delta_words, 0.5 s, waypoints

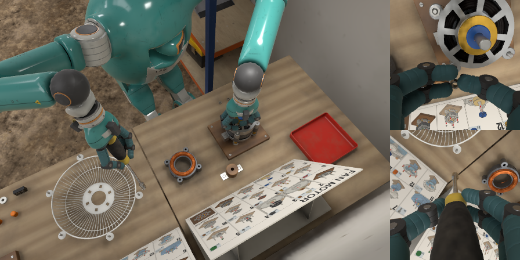R -200 669 275, 23 94 -26, 27 19 94, 15, tips 0 -17 145, 12 15 146, -12 16 146. L 113 789 432, 0 100 -1, 99 1 15, 2, tips 0 11 129, 12 -5 129, -12 -10 131. Base. Camera 930, -2 88 47, 100 3 0

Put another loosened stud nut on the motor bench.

R right 0 close 15t500520491i500483492m500483493 L left 23 up 22 away 55 cw 28 close 1t500497498i500500500m500504498 B500500500
